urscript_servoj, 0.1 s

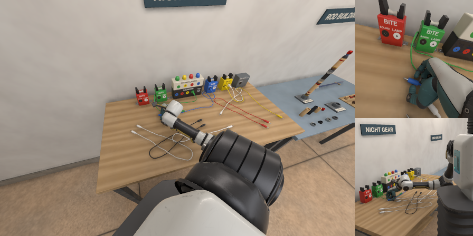R joints -2 35 100 13 -57 68, 475 -437 -4, 30 25 -92, 66 -75 0, 11, tips 17 29 106, 18 66 108, 6 44 74, -10 40 66, -21 40 59. Torso joints 378. Base. Head -51 49. Camera 48 -66 627, 40 -51 -76, -78 -62 1
servoj([-0.0356, 0.6034, 1.7451, 0.2231, -1.0028, 1.1857])
rq_move(226)
set_thumb([0.017, 0.029, 0.106])
set_index([0.018, 0.066, 0.108])
set_middle([0.006, 0.044, 0.074])
set_ring([-0.010, 0.040, 0.066])
set_little([-0.021, 0.040, 0.059])
set_torso([0.378])
set_base([0.000, 0.000, 0.0000])
set_head([-0.8975, 0.8487])

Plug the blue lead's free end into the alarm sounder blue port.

servoj([-0.0357, 0.6023, 1.7445, 0.2227, -1.0035, 1.1865])
rq_move(245)
set_thumb([0.017, 0.034, 0.106])
set_index([0.018, 0.061, 0.108])
set_ring([-0.010, 0.040, 0.065])
set_base([0.000, 0.000, 0.0001])
